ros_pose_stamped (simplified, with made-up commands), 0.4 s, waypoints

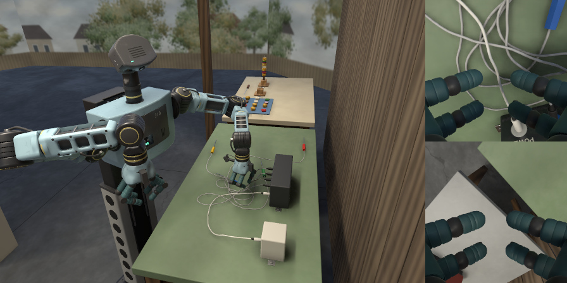R 371 -298 315, 0 0 -100, 41 91 0, 18, tips 19 -17 109, 19 17 109, -19 17 109, -19 -17 109. L 404 202 64, 2 -1 -100, 5 100 -1, 24, tips 19 20 109, 19 -20 109, -19 -20 109, -19 20 109. Base. Camera 935 -742 853, -52 72 -47, 83 56 -5
right_pose: {position: {x: 0.3714, y: -0.2984, z: 0.3147}, orientation: {x: -0.211, y: -0.978, z: 0.002, w: 0.001}}
right_gripper: {position: 0.0178}
right_thumb: {thumb_x: 0.0186, thumb_y: -0.0170, thumb_z: 0.1094}
right_index: {index_x: 0.0186, index_y: 0.0170, index_z: 0.1093}
right_middle: {middle_x: -0.0186, middle_y: 0.0173, middle_z: 0.1089}
right_ring: {ring_x: -0.0186, ring_y: -0.0174, ring_z: 0.1090}
left_pose: {position: {x: 0.4041, y: 0.2023, z: 0.0641}, orientation: {x: 0.024, y: 1.000, z: -0.004, w: 0.009}}
left_gripper: {position: 0.0236}
left_thumb: {thumb_x: 0.0186, thumb_y: 0.0201, thumb_z: 0.1089}
left_index: {index_x: 0.0186, index_y: -0.0197, index_z: 0.1093}
left_middle: {middle_x: -0.0186, middle_y: -0.0202, middle_z: 0.1093}
left_ring: {ring_x: -0.0186, ring_y: 0.0202, ring_z: 0.1092}
base: {forward: 0.0000, left: 0.0000, turn_left: 0.000}

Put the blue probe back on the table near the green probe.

right_pose: {position: {x: 0.3710, y: -0.2982, z: 0.3150}, orientation: {x: -0.211, y: -0.978, z: 0.003, w: 0.000}}
right_gripper: {position: 0.0179}
right_thumb: {thumb_x: 0.0186, thumb_y: -0.0169, thumb_z: 0.1094}
right_index: {index_x: 0.0186, index_y: 0.0169, index_z: 0.1094}
right_middle: {middle_x: -0.0186, middle_y: 0.0173, middle_z: 0.1091}
right_ring: {ring_x: -0.0186, ring_y: -0.0178, ring_z: 0.1091}
left_pose: {position: {x: 0.3556, y: 0.2764, z: 0.0635}, orientation: {x: 0.075, y: 0.997, z: -0.002, w: 0.001}}
left_thumb: {thumb_x: 0.0186, thumb_y: 0.0199, thumb_z: 0.1090}
left_index: {index_x: 0.0186, index_y: -0.0198, index_z: 0.1093}
left_middle: {middle_x: -0.0186, middle_y: -0.0195, middle_z: 0.1092}
left_ring: {ring_x: -0.0186, ring_y: 0.0204, ring_z: 0.1091}
base: {forward: 0.0001, left: 0.0000, turn_left: 0.000}
